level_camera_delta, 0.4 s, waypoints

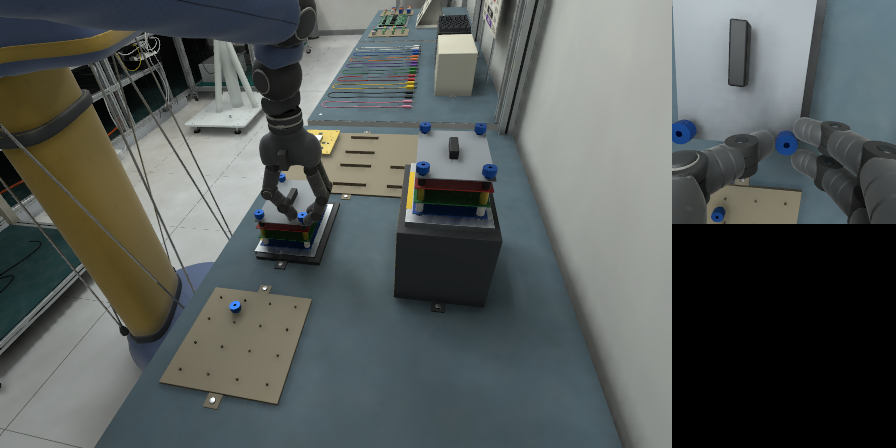R -101 431 587, 1 100 0, 99 -1 -16, 15, tips 0 -20 176, 15 17 178, -15 18 178. Base. Camera 538, -4 62 78, 100 7 0

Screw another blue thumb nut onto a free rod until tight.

R500499498500412500501t500499500i500501500m500500500 B500500500
